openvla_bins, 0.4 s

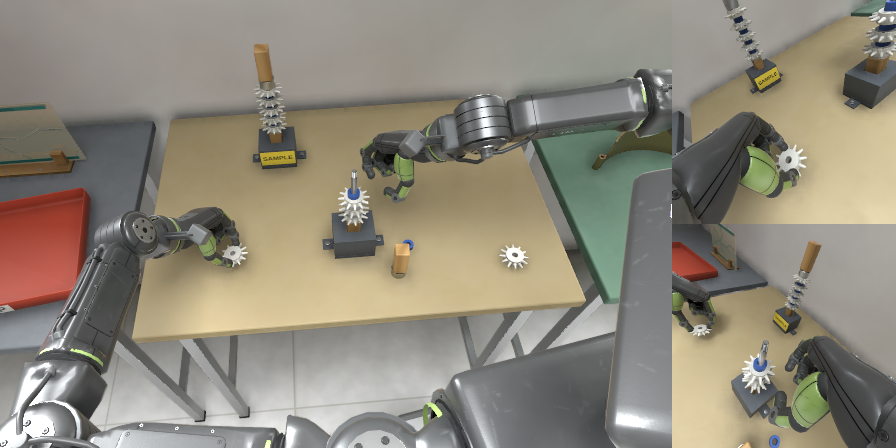R 71 -61 791, -26 70 66, -56 -67 49, 18, tips 17 24 107, 17 70 108, 6 44 74, -10 40 66, -21 39 59. L -192 50 855, 35 59 73, -19 81 -56, 16, tips 16 -25 124, 15 -68 125, 7 -44 65, -10 -41 58, -21 -41 52. Base. Camera 767, -2 -57 -82

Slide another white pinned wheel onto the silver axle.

159 148 149 128 128 128 47 128 128 128 128 128 128 128 128 128 128 128 128 128 128 128 173 87 92 128 142 147 3 128 127 128 128 128 129 128 127 130 128 128 130 128 128 130 128 128 128
